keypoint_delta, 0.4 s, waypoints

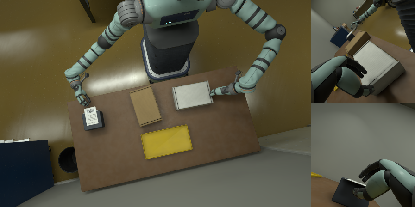R -399 1185 173, 58 44 -68, -6 -81 -58, 26, tips 13 20 104, 18 59 105, 3 59 106. L 348 1132 222, -3 100 2, 97 3 23, 30, tips 13 -18 104, 17 -61 105, 4 -60 105. Base. Camera 1975, 0 99 14, 100 0 0

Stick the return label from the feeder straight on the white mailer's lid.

R506501465501504503501497498t500501501i500499500m500499500 L500500500504501501495501499t500500500i500500500m500501500
